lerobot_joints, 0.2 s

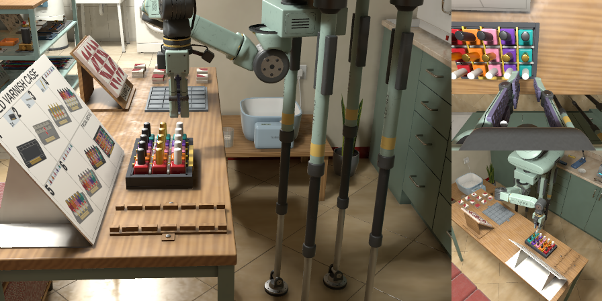R joints 8 115 -76 97 -63 100 -76, 558 338 123, -1 -1 -100, -18 -98 1, 27. Torso joints 574. Base. Camera 737 1594 562, -21 -89 -40, -97 23 1
{"j1.pos": 8.5, "j2.pos": 115.0, "j3.pos": -76.0, "j4.pos": 96.6, "j5.pos": -62.6, "j6.pos": 100.0, "j7.pos": -76.1, "grip.pos": 23, "t1.pos": 574.4, "forward.pos": 0.0, "left.pos": 0.0, "turn_left.pos": 0.0}

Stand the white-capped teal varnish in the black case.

{"j1.pos": 11.0, "j2.pos": 117.5, "j3.pos": -71.3, "j4.pos": 97.8, "j5.pos": -58.9, "j6.pos": 103.0, "j7.pos": -74.8, "grip.pos": 23, "t1.pos": 573.7, "forward.pos": 0.0, "left.pos": 0.0, "turn_left.pos": 0.0}
